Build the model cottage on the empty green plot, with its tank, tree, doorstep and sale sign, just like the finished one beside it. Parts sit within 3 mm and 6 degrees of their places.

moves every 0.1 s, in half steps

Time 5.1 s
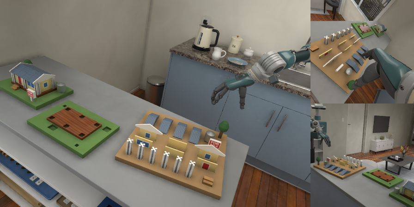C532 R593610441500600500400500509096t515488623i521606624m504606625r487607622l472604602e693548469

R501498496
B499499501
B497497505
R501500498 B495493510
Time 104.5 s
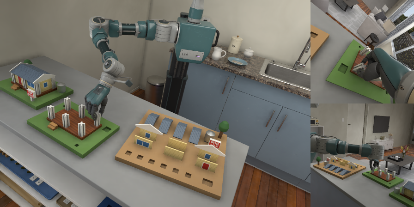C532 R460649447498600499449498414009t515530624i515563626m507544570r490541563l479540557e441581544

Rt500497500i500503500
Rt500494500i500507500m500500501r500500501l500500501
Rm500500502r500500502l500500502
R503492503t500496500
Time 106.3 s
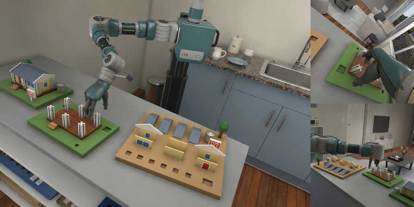C532 R460643447498600499449498414088t515492624i521603625m504587625r490540566l479539559e441580545

Rm503528502
hold
hold
R503496503
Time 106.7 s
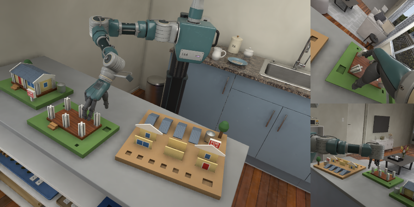C532 R460643447498600499449498414096t515488623i524604625m506606625r490540566l479539559e441580545

R507492501
R524484502
R546478504500498500500t500502501i500497501m500497500
R570478506500496500500t500508501i500492500m500491500
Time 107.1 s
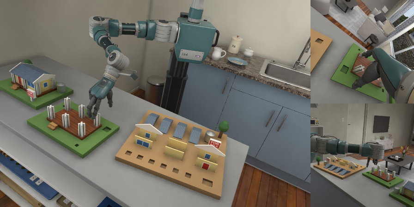C532 R464641448498600499449498414096t515488623i524603625m506605625r490540566l479539559e441580544

R590482504500496500500t500512501i500489500m500488500
R604486505500496500500t500513501i500490499m500488500e513494452
R614490505500496500500i500490499m500488500
R616490507500494500500i500494500m500494500
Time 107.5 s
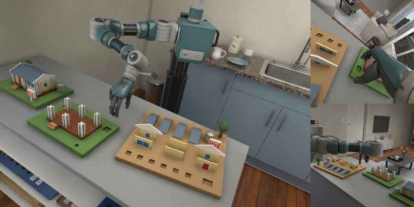C532 R488637449498600498452497412069t515504626i523587625m506588625r490540566l479539559e444579534

R617494508t500503498i500495500m500495500
R617494508501496498500t500497499m500499500
R617494508501494498500t500499500i500497500m500497500r500500499l500500499e543498424
R616494507t500502500i500499500r499500500l500500501e550494422
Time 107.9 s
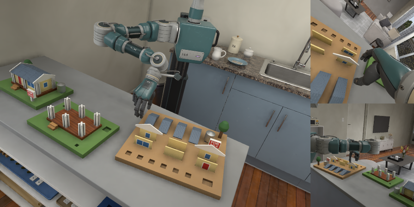C532 R512636450498600499455498411066t515503624i523583625m506585625r490540565l479539559e452580518

R616494507500496500500t500505500l500500501
R619494506500494500500t500505500r500500501
R617494508501494498500t500501500m500499500
R616494507501496498500t500502500i500499500m500498500r500500499l501500498e581504429
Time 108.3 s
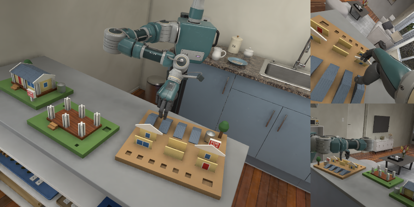C532 R537635451499600499458499409061t515508624i523583625m506584625r490540566l478539560e467581501

R616494507500496500500t500501500m500499500r500501500l501500500e585496433
R616494507500496500500t500502500i500501500m500501500r500500501e588500440
R617494508498494499500m500501500r500500501l500500501e591504448
R617494508e600504453
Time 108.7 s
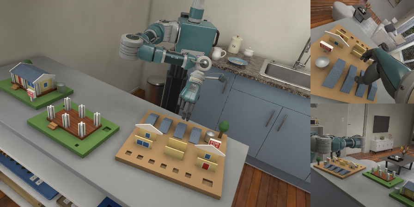C532 R562634453499600499462499408060t515509624i523584625m506584625r490540566l479539560e487581488

R617494508500496500500e602506460
R616496507501494498500e603502468
R616494507
R615498508500496500500
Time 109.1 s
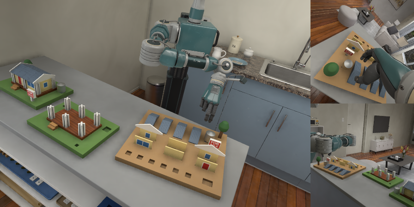C532 R586633454499600500464500407060t515510624i523584625m506584625r490540566l479539560e509581481

R612498508500494500500
R595502507
R570506506498498499500e564500501
R539512503
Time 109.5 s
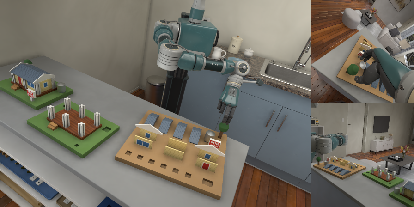C532 R604634455499600500467499406060t515510624i523584625m506584625r490540566l479539560e529582480

R517514501
R504512501
R500508503
hold
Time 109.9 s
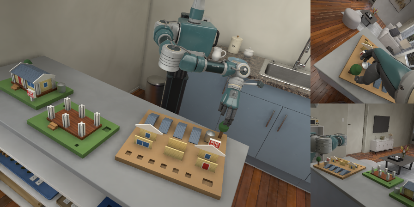C532 R605637455500600500467499406060t515510624i523584625m506584625r490540566l479539560e531583480

R500502503500498500500
hold
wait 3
R499500502
hold
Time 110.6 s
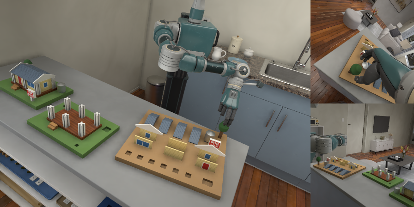C532 R605637455500600500467500405060t515510624i523584625m506584625r490540566l479539560e530584480

hold
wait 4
R500506503
R500516503
R500532503
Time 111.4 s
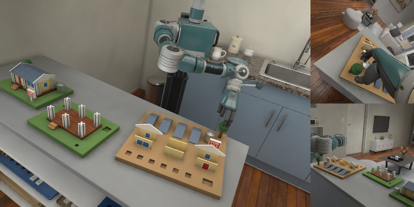C532 R605639455500600500467500405060t515510624i523584625m506584625r490540566l479539560e530585480

R502542501
R502542501
R500532503t500503500i500497500m500497500
R500518503t500505500i500495500m500495500
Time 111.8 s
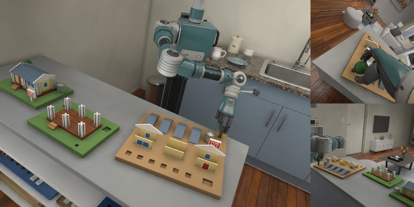C532 R605647455500600500467500405057t515511624i523582625m506582625r490540566l479539560e530589481

R500510503t500505500i500495500m500495500
Rt500504500i500495500m500495500
Rt500504500i500495500m500495500
Rt500504500i500495500m500495500
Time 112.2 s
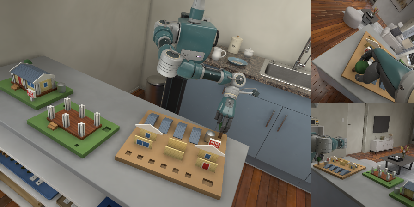C532 R605648455500600500467500405044t515516624i523576625m506575625r490540566l479539560e530590481

Rt500504500i500496500m500495500
Rt500504500i500496500m500495500
Rt500499500i500496500m500499500
Rt500502499i500501500
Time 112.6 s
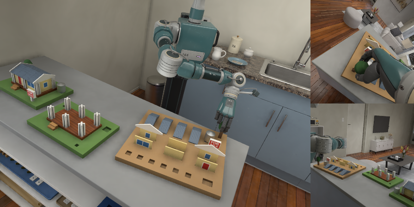C532 R605648455500600500467500405041t515517625i524572625m506572626r490540566l479539560e530590481

Rt500504499i500501500m500499499r500500498l500500498
Rr500500497
Ri500498500m500498500l500500498
Rr500501498l500501498
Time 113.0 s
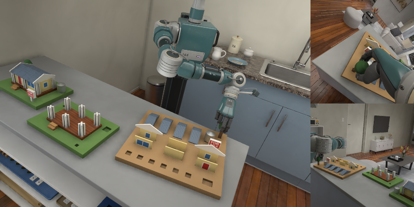C532 R605648455500600500467500405040t515518624i524573625m506573625r490540564l478539558e530590481

hold
hold
R502498501
R502494501
R500478503
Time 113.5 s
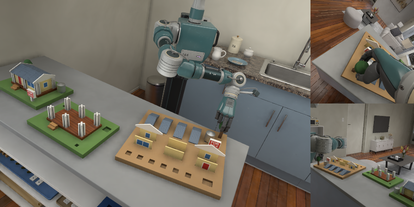C532 R605647455500600500467500405040t515518624i524573625m506573626r490541563l478540557e531590481

R497460503e495472496
R486440504500502500500
R469428506
R440432510500502500500e443462497
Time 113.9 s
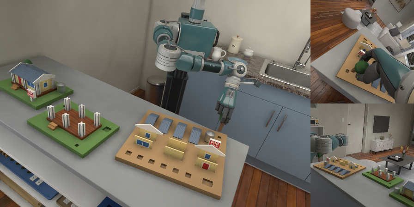C532 R600634456500600499467499406040t515518624i524573625m506573626r490541563l478540557e527583480

R412444513500502500500
R394464517500502500500
R388484517502504501500
R388496517502504501500
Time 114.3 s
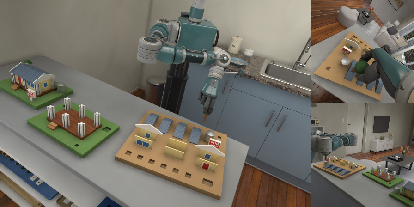C532 R577628458500600499464499407040t515518624i524573625m506573626r490541563l478540557e506579482

R390504518
R390506518502502501500
R388506517500504500500
R388506517500504500500
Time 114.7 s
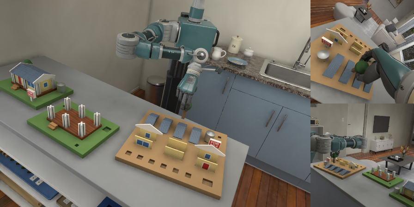C532 R553629462500600499463500407040t515518624i524573625m506573626r490541563l478540557e483581490

R390506518502504501500
R391506517
R391506517499504502500
R390506518
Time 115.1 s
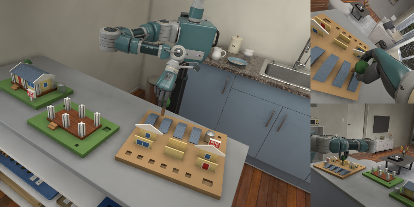C532 R529631465500600499460499408040t515518624i524573625m506573626r490541563l478540557e461582507

R388506517500504500500e417466608
R388506517
R390506518500504500500
R388508520
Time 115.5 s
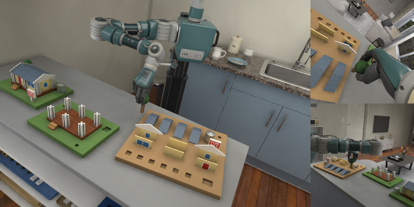C532 R508632468500600500458500409040t515518624i524573625m506572626r490541563l478540557e445578531

R388506517500504503500
R388504517
R388506517500504500500
R388506517e488504606
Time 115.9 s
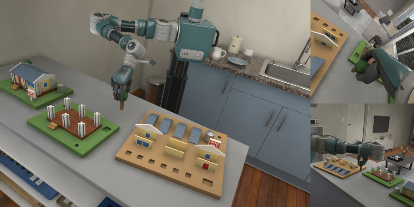C532 R483634471500600500456500410040t515518624i524573625m506572626r490541563l478540557e439578555

R390506518500504500500e497504596
R390506518e502502584
R388504517499504502500e504500571
R388506517
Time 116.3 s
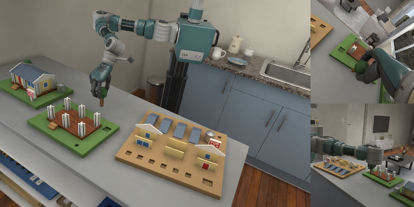C532 R456636474500600500454500411040t515518624i524573625m506572626r490541563l478540557e439578573

R390506518500504500500
R390506518500504500500
R390506518499504502500
R388508517499504502500
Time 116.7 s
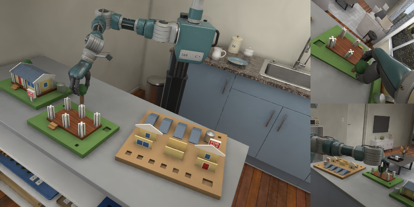C532 R435637477500600500452500412040t515518624i524573625m506572626r490541563l478540557e440577581

R394510517
R412510513500502500500
R434512511
R464514507499502502500
